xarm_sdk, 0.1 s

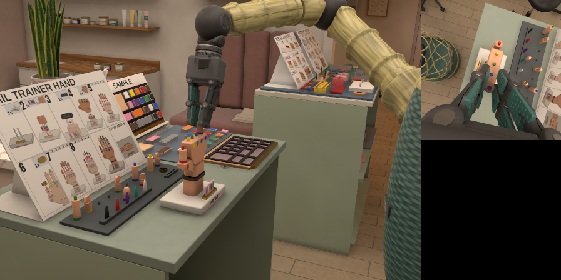R 625 -115 199, 5 35 -94, 98 -18 -2, 16. Camera 367 899 481, 21 -93 -30, -97 -23 2
arm.set_servo_cartesian([624.8, -115.4, 198.9, -179.1, -20.4, 79.2])
arm.set_gripper_position(119)

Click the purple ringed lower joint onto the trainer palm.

arm.set_servo_cartesian([624.1, -115.3, 196.7, -179.1, -20.2, 79.2])
arm.set_gripper_position(0)
